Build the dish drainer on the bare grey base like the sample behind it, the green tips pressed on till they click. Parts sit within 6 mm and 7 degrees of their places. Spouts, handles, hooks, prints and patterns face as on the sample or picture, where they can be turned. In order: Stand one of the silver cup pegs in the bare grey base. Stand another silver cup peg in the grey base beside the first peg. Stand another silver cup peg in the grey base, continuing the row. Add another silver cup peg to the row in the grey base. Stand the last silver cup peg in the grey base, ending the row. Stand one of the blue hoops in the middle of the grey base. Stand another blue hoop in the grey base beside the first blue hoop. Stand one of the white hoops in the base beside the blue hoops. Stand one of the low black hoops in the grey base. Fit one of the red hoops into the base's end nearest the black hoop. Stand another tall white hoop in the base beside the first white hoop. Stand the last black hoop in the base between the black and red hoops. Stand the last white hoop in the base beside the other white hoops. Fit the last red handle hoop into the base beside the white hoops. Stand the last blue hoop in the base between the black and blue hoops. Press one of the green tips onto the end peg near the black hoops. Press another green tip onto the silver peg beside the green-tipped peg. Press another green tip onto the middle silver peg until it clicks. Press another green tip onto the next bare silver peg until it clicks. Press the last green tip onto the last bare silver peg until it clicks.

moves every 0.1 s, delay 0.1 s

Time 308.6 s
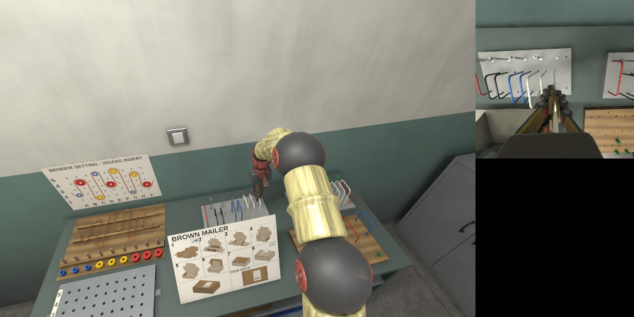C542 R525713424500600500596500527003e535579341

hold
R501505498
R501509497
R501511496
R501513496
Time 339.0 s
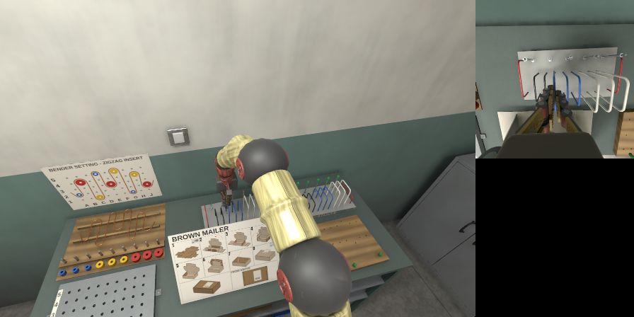C542 R488717415500600500596500527003e516582338

R502498499
hold
hold
R502498499
R503498499
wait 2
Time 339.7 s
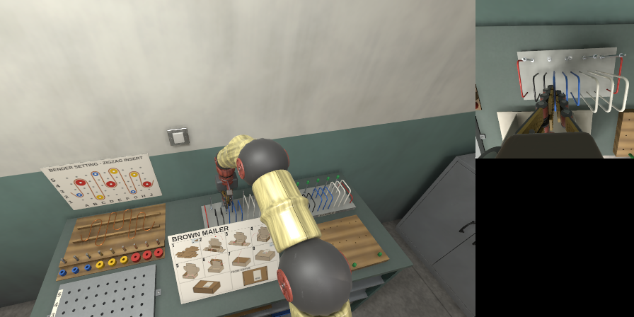C542 R488717415500600500596500527003e517582338

hold
R502499497
R503501495
R503501495
R502501496
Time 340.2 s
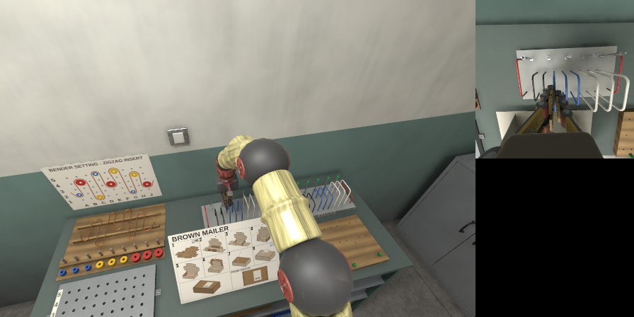C542 R489718414500600500596500527003e517581338

R501502498
R501504498
R501505499
R502505499
R502504498
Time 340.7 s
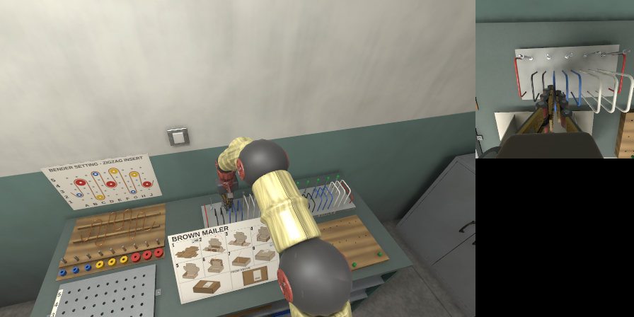C542 R489720414500600500596500527003e516582339

hold
hold
hold
R502505498
R502508497
